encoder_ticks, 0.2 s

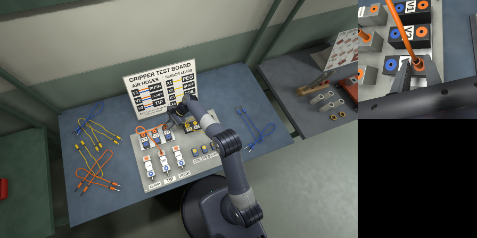R joints -6 58 53 45 82 -111, 613 213 84, -19 68 -71, 96 26 0, 25. Torso joints 438. Base. Camera 249 301 1086, 35 -16 -92, -34 -94 3
1982,2711,2646,2558,2981,782,25,438,0,0,2048

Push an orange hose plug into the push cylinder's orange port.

2006,2699,2622,2550,3020,791,25,438,0,0,2048
